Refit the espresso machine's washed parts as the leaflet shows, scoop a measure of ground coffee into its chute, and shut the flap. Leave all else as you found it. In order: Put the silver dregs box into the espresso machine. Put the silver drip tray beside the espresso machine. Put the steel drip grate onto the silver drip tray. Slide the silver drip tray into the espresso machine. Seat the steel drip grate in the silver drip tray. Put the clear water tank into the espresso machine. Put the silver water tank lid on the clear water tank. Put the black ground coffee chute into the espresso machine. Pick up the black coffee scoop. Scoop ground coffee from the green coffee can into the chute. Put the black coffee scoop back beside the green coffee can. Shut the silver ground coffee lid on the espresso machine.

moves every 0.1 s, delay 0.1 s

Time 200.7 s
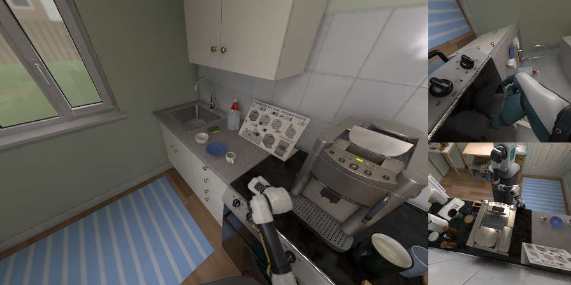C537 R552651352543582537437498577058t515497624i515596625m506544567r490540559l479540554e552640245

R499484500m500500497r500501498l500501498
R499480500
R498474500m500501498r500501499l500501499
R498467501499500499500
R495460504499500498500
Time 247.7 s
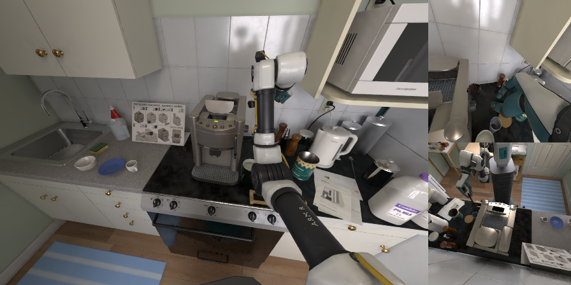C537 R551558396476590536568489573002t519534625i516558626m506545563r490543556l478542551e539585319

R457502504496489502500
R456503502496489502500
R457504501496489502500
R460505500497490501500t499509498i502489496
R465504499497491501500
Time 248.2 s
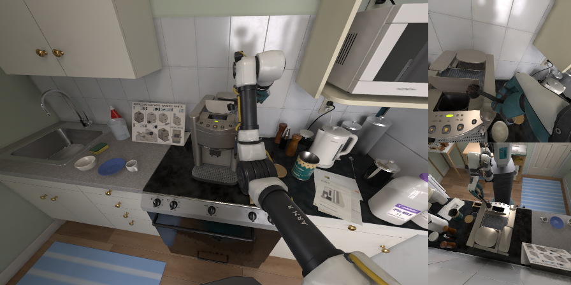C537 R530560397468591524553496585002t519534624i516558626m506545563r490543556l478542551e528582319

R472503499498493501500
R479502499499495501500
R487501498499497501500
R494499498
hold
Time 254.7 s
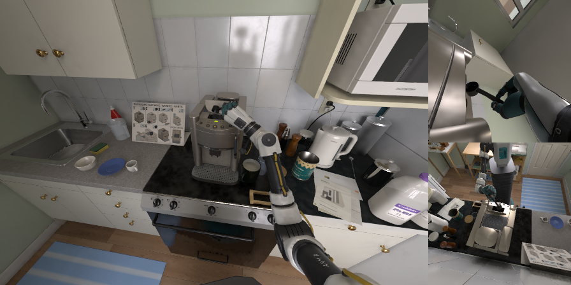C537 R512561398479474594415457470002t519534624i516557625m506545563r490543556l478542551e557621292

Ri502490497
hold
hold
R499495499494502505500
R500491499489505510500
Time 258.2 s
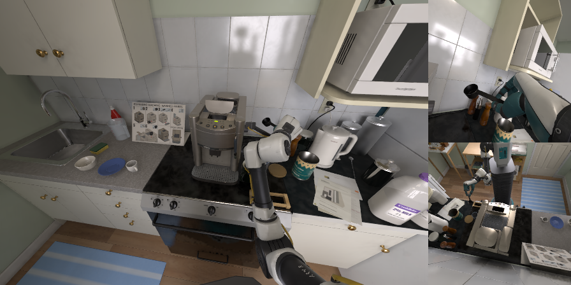C537 R567580378524565572563433539002t519534624i516557625m506545563r490543556l478542551e542628285

R516542498497515513500t501517494i503483493
R514542496498515514500t500515495i501484494
R513545493498515514500t502513496i497485494
R512545492499516514500t503509497i501489496
R512546491499516513500i502490496
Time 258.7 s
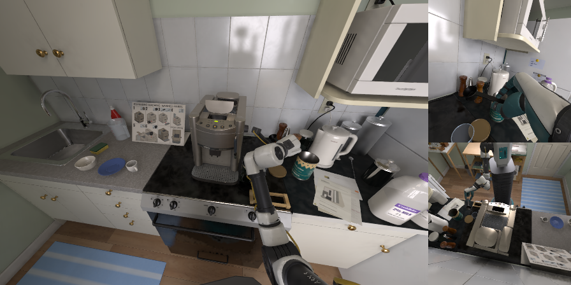C537 R576603376525574562585452522002t518534624i516557625m506545563r490543556l478542551e546630280

R513546490499516513500
R514546488500515513500i501490497
R516546487501515513500t500511497
R518543488501515512500
R521538489501514511500i502488496
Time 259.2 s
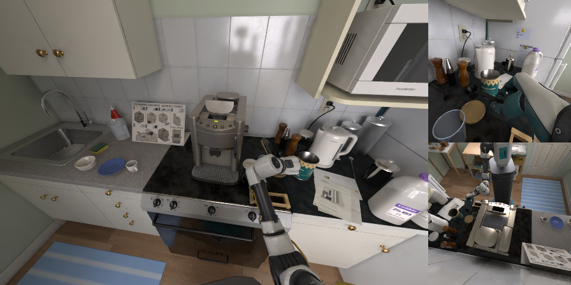C537 R583627371524579556596473497002t519534624i516557626m506545563r490543556l478542551e551633274

R522533490501513510500t500513496i503486494
R524529490502512509500t500511497i502488496
R526524492502512508500t500513496i502487495
R528521492502511508500t499510497i501490496
R527515494502509507500t500511497i502489496
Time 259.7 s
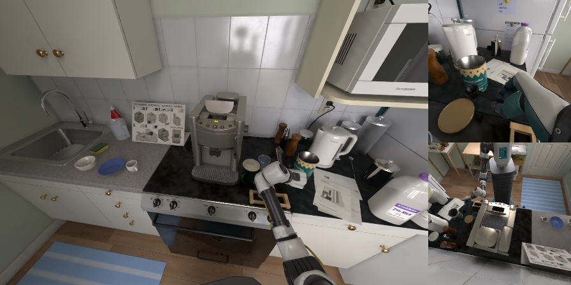C537 R596643367522582553596489476002t519534624i516557625m506545563r490543556l478542551e560633271

R522510495502507505500t500510497i502490496
R513504498t500511497i502489496
R504501499501502501500t499510497i501490496
hold
R498498499500500500500t500510497
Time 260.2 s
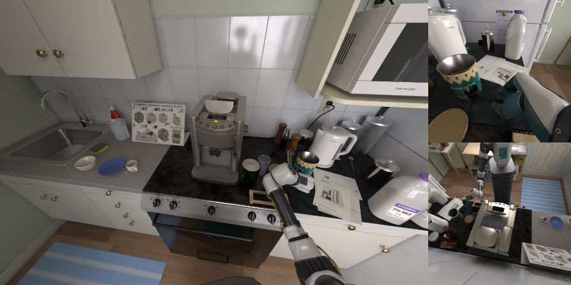C537 R603647366522582554594496467003t518533624i516557625m506545563r490543556l478542551e567631271

hold
R498502499
R496510498
R494517497
R493518496
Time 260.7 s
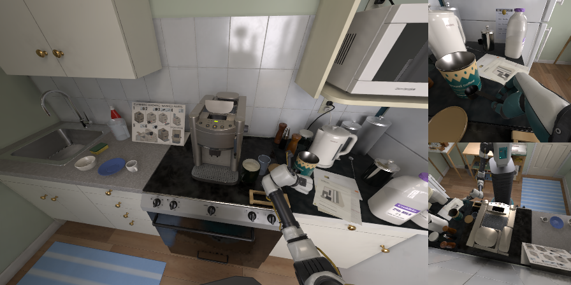C537 R603650365522582553594496467003t518533624i516557625m506545563r490543556l478542551e567631270

R495516497
R497514498500499500500
R499513499
R499513499
R499513500
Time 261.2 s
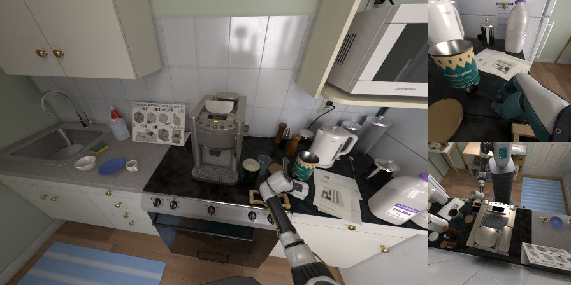C537 R601659365521582553595496468003t518533624i516557625m506545563r490543556l478542551e564633268

R499512499
R499509499
R499504499
hold
hold
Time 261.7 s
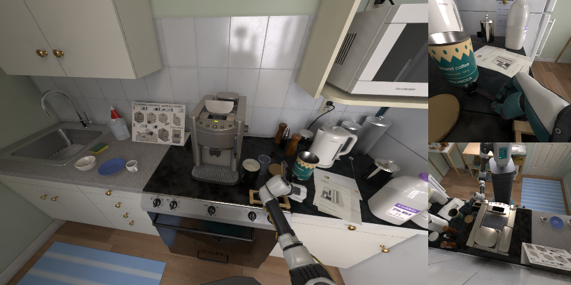C537 R601664365521582553595496468003t518533624i516557625m506545563r490543556l478542551e563633267

hold
hold
R500498500
R500498501
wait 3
Rt500508498i501492498
Rt500503499i500497499
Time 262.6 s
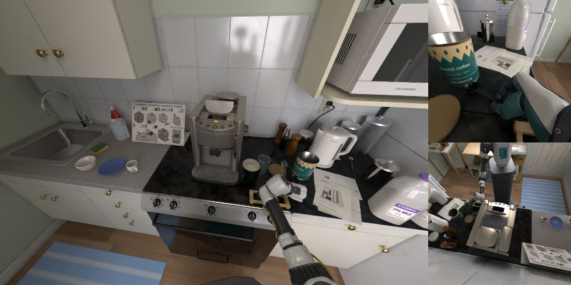C537 R602664365521582553595496468003t518533624i516557625m506545563r490543556l478542551e563633268

Rt500499500i500501500
Rt500497500i500503500
Rt500495500i499505500
Rt498493500i499509500m500499505r500498504l500499501
Rt498496500i500507500m500499504l501498505
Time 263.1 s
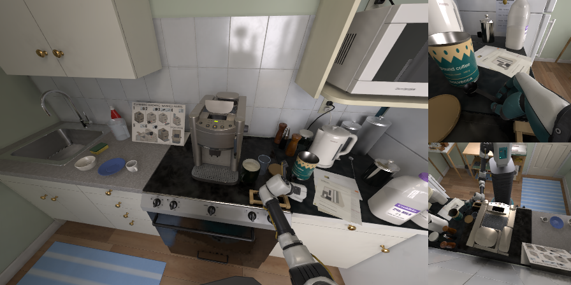C537 R601664365521582553595496468008t518530625i516560625m506545563r490543556l478542551e563633268

Rt498498500i500504500m500499507r500498507l500499504
Rt498500500m500500504r500500504l500499503
Rm500501504r500500504l500500502
Rt498500500m500500502r500500502
Rt498500500m500500502r500500502l501500502
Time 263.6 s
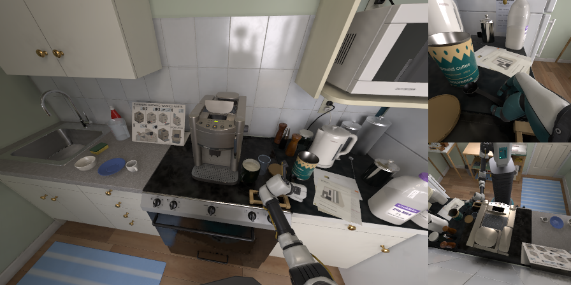C537 R601664365521582554595496468015t516526625i515567625m507544571r490541564l478540556e563633268

Rm500500502r500500502
Rt497500499m500500502l500500502
Rr500499501
Rm500500502
R499493499t500504500i500495500l501499501
R499483499t500503501
R498473500t501503501i500495500
R497470502t500504500i500495500
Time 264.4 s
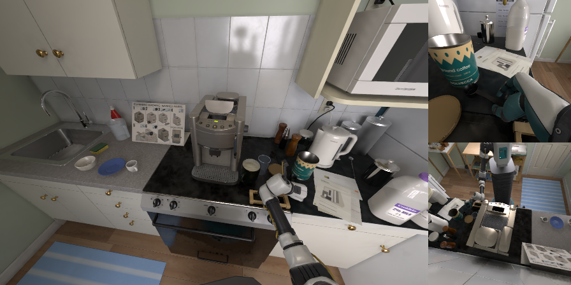C537 R601661365521582553595496468010t515529624i515564625m507544575r490540566l479539560e564633268

R494470506500498500500t500505500i500495500
R489469513501496500500t500505500i501495500
R483466519501494500500t500505500
R479463523502492499500t500502499i500497499m500500499
R476458526502490499500t501507498i501492498m500500498r500501498l500501498
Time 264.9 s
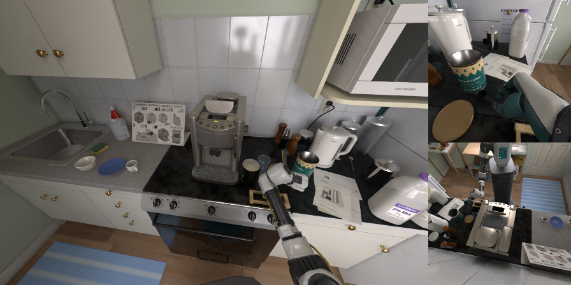C537 R597647370518581555596497473000t515535625i516557626m507544575r490540566l479539560e562631273

R475457527503490499500t500502499i500498499m499500500r500501500l500501500
R474455527503489499500t501505499i501496499m500500499r500500499l500500499
R474455526503489499500t501507498i501494498m500500497r500500497l500500497
R473454524503489499500i501494498r500500497l501500497
R473454524503489499500t499497501i499504501m500500502r500500502l500500502
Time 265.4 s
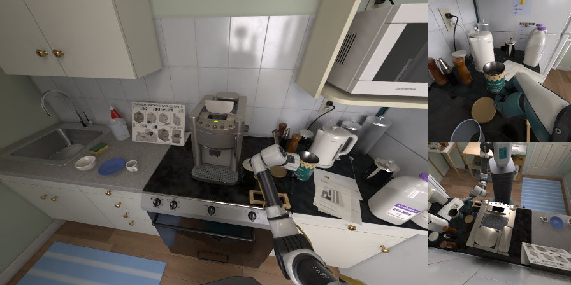C537 R585626383509579561599496490000t516540623i517552624m506544572r490540564l479539558e554627285

R473454523502488499500i499505501r500500502l500499502
R472455524502487499500r500500502l500500502
R472455523502487499500m500500501r500500501l500500501
R471455524502487499500
R471455524502487498500
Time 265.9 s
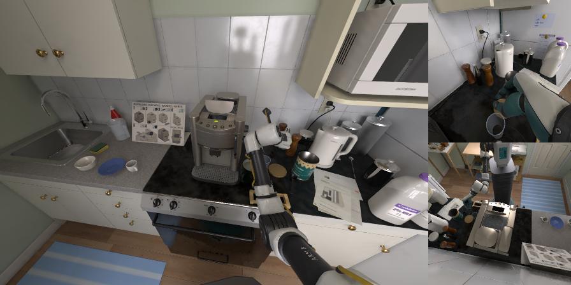C537 R571604396498577564599494510000t515537624i516556625m506544574r490540566l479539559e545618298

R471456524502486498500
R472455524502486497500
R472454523502487496500
R472453522502487495500
R471453522502487495500
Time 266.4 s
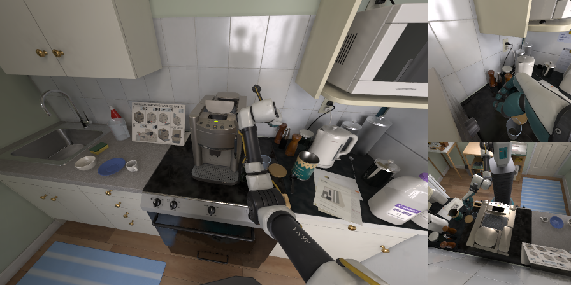C537 R557583408486575564594489532000t515537624i516556625m506544574r490540566l479539560e536604310

R471455522502486496500
R469459521501486497500
R468465519500486498500
R466472518499487500500
R466480516498488502500
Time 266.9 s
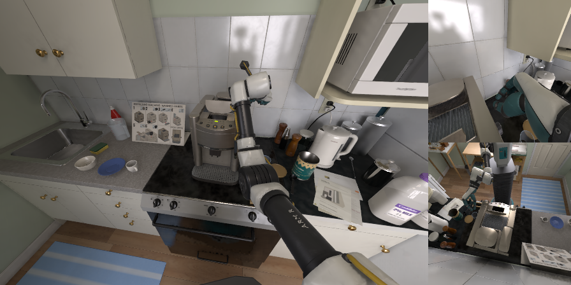C537 R542562419476576561583483553000t515537624i516556625m506544574r490540566l479539560e529585318

R465486514497488503500
R464492512496488505500
R464498510495489506500
R467501507495490506500
R472503504495492506500
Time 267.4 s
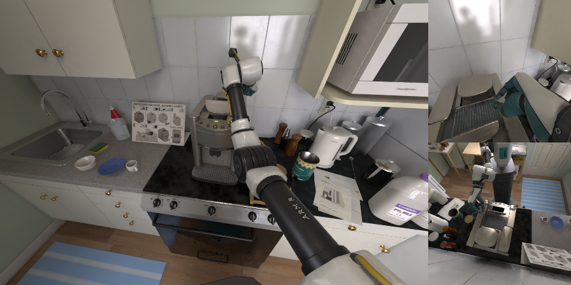C537 R524557426460577549571492570000t515537624i516556625m506544574r490540566l479539560e525571321

R480502502497494505500
R490500500
hold
hold
hold
hold
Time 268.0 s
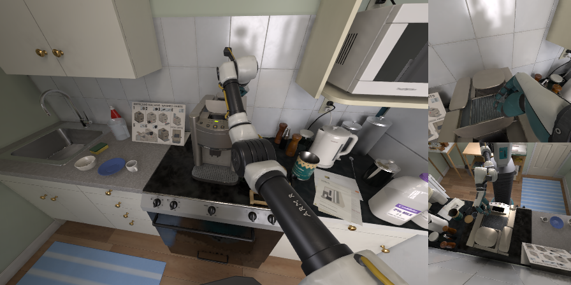C537 R516559428452577542565500576000t515537624i516556625m506544574r490540566l479539560e523567321

hold
hold
R499499497
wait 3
R500508498
R501517497
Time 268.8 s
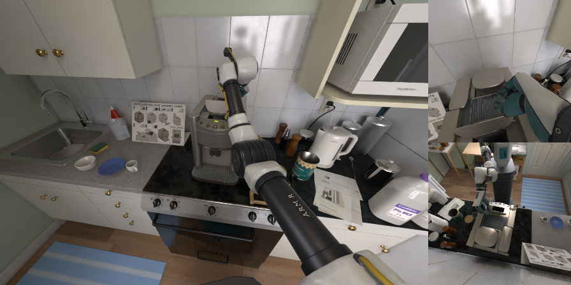C537 R516559428452577542565500576000t515537624i516556625m506544574r490540566l479539560e523567321

R501520492499501500500
R499512487
R496505481
R495501477
R494502476
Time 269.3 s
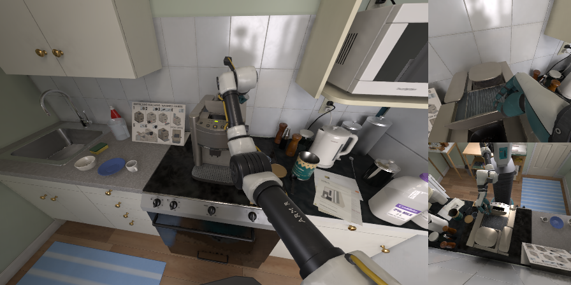C537 R516566422452577542566500575000t516538624i516556625m506544574r490540566l479539560e523577319

R494502477
R495501478
R495498478
R494490476
R493482475
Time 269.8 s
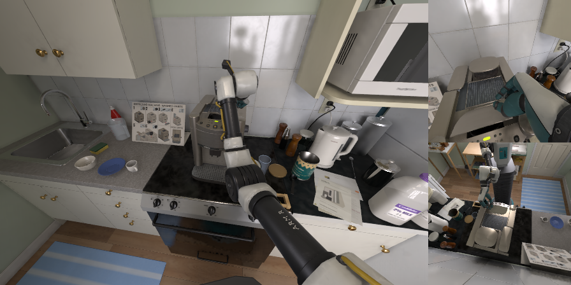C537 R514567412452577542566500575000t515537624i516556625m506544574r490540566l479539560e520586315

R494478477
R495480480
R497487488
hold
hold
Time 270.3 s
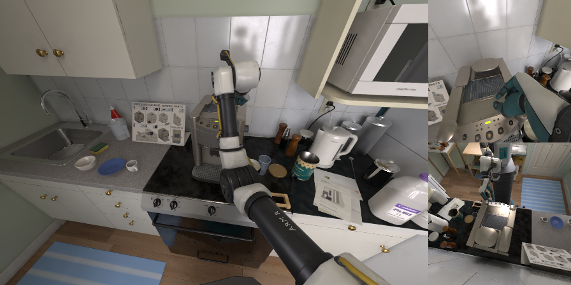C537 R512559403452577542566500575000t515537624i516556625m506544574r490540566l479539560e516586315

hold
R499498498
R499494494502500501500t500487500i499513500
R499488487504500502500t500477500i499522500
R500482480506501503500i499520500
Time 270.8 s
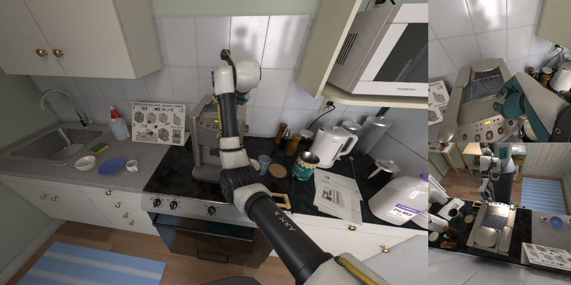C537 R512558402451576543566500575008t515531624i516563625m506544575r490540566l479539560e516586314

R502478476507501504500
R503478475507501504500
R503482478506501504500
R502488485504500502500
R501493492502500501500
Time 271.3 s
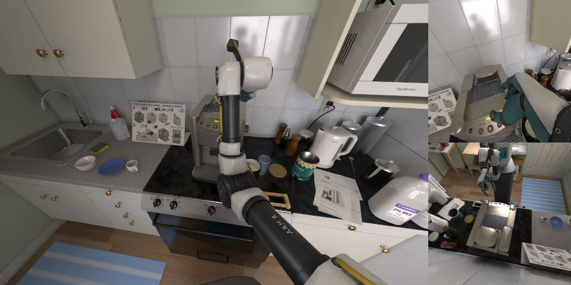C537 R514549393447567552567496574032t515514624i515579625m506544575r490540566l479539560e514588313

hold
hold
hold
hold
hold
